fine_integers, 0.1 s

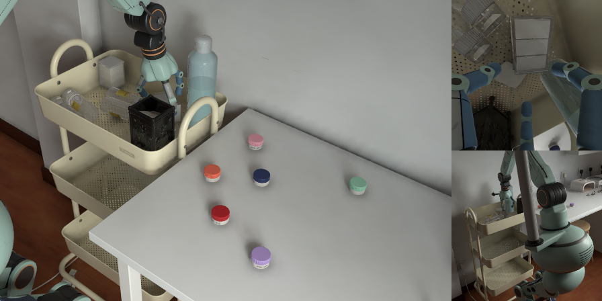R 523 -124 45, 17 -11 -98, 42 -89 17, 79, tips 0 -48 147, 41 24 147, -41 23 147. Base. Camera -433 -831 821, 69 37 -62, 52 -85 6
52269,-12398,4545,29106,6715,2093,7908,0,-4833,14689,4107,2377,14674,-4055,2344,14676,0,0,0

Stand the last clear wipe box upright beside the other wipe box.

52217,-12842,4244,29103,6746,2075,7931,0,-4733,14689,4095,2428,14692,-4155,2344,14676,-4,0,0
